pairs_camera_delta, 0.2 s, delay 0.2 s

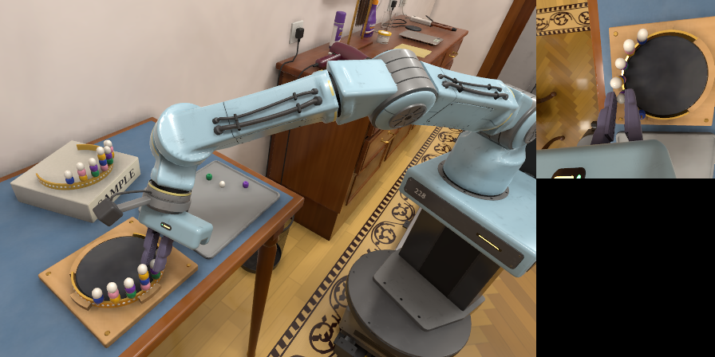R -180 122 526, -31 93 19, -88 -35 31, 12. Camera 1289, 10 -78 -61

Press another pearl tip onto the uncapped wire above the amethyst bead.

position x=-1 y=+2 z=+2 rotation rx=+0.7 ry=+0.4 rz=-0.3 grip=-5
